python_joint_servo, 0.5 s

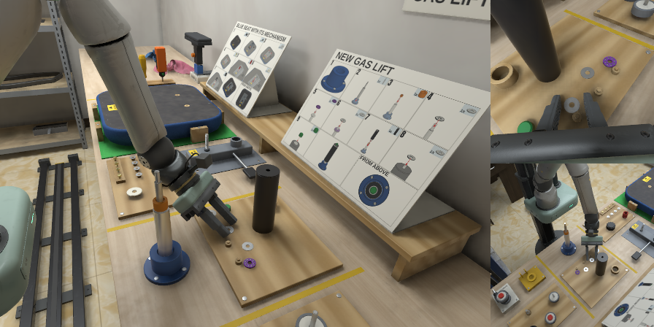R joints 3 35 8 131 -117 43 -21, 531 -87 786, 53 -52 -67, -71 -71 0, 34. Torso joints 431. Camera 314 -577 1257, 40 77 -50, 90 -44 4
arm.servo_j([0.044, 0.606, 0.137, 2.279, -2.042, 0.751, -0.360])
arm.gripper.move(0.034)
torso.move(0.431)

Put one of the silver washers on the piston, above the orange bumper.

arm.servo_j([0.040, 0.612, 0.135, 2.271, -2.029, 0.751, -0.369])
arm.gripper.move(0.025)
